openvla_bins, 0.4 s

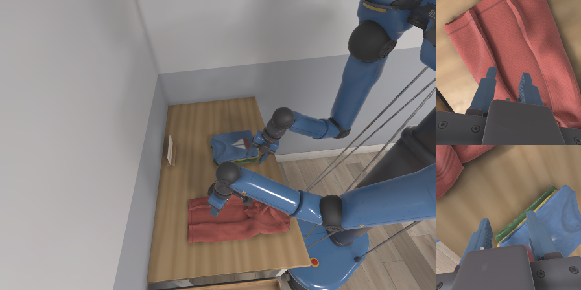R 154 52 855, -32 65 69, -91 -42 -3, 50. L -2 239 760, -14 69 71, 53 -55 64, 34. Base. Camera 815, -6 -65 -76

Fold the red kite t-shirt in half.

136 149 117 136 116 110 137 171 135 116 119 159 169 106 128 128 128
